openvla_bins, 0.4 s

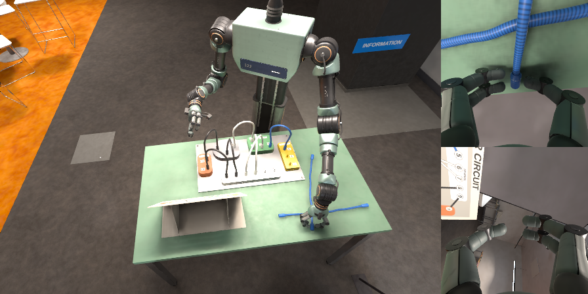R -120 -63 1034, 0 79 -61, 36 -57 -74, 23, tips 0 -20 129, 12 19 131, -12 20 131. L 447 388 1172, -6 82 57, 98 14 -11, 26, tips 0 22 129, 12 -21 130, -12 -21 130. Base. Camera 1188, -4 -62 -78

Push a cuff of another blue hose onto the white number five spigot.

128 128 128 128 128 128 46 128 128 128 128 128 128 128 128 128 128 131 131 128 128 128 53 128 128 128 128 128 128 128 128 128 128 128 128
